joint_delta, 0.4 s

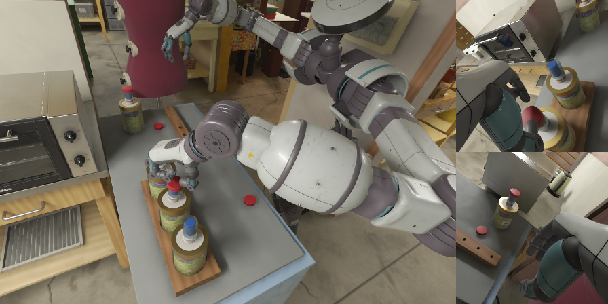R joints 135 79 -88 117 -95 70 -155, 657 -383 257, 1 -1 -100, 96 26 0, 47, tips 22 24 153, 34 91 155, 9 92 155. L joints 123 69 -82 101 94 -61 -1, 757 351 207, 2 -2 -100, -83 55 -2, 22, tips 23 -30 132, 24 -91 137, 9 -54 92. Torso joints 395. Camera 783 772 673, -27 -71 -64, -96 27 11

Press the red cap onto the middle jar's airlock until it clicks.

R503499498499501500499501t500500500i500500500 L519500471500505509500524t505523503i501499499m500500500
